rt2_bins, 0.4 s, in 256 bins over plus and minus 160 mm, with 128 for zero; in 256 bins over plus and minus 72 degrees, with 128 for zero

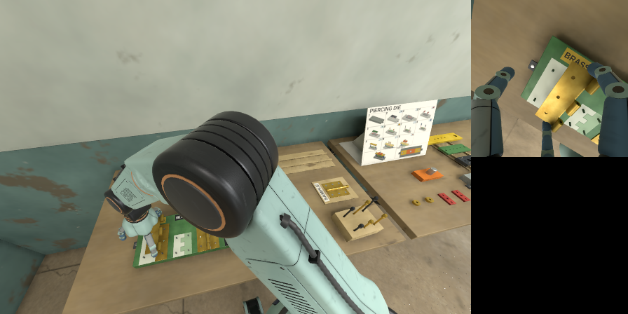R 324 454 931, 1 19 -98, 1 -98 -19, 131, tips 0 -71 150, 68 33 146, -67 32 146. Base. Head -12 46. Camera 51 194 1538, 68 -14 -72, -20 -98 0

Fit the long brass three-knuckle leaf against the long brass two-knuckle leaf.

0 117 149 115 128 128 128 46 128 128 128 128 128 128 128 128 128 128 128 128 128 128
